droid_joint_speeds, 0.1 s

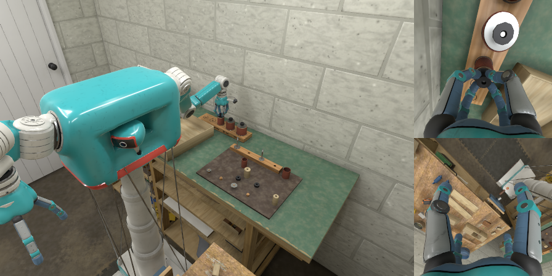R joints 85 105 -59 127 115 -101 -43, 299 -379 454, 1 -9 -100, 2 100 -9, 126, tips 0 -73 123, 72 0 123, 0 72 123, -72 0 123. L joints -27 27 83 86 31 -108 72, -90 741 103, 1 1 -100, 88 -47 1, 19, tips 0 15 123, 14 0 122, 0 -18 123, -20 0 122. Torso joints 626. Base. Camera 775 -360 901, -55 61 -58, 75 66 -1

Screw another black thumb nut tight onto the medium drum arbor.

[0.00, -0.01, 0.00, 0.00, 0.00, 0.00, 0.01, 0.00, 0.000, 0.000, 0.000, 0.000, 0.000, 0.000, 0.000, 0.000, 0.000, 0.000, 0.000, 0.000, -0.37, 0.07, -0.39, 0.01, 0.45, 0.27, -1.65, 0.97, 0.000, 0.000, 0.000, 0.000, 0.000, 0.000, 0.000, 0.000, 0.000, 0.000, 0.000, 0.000, 0.000, 0.000, 0.000, 0.00]
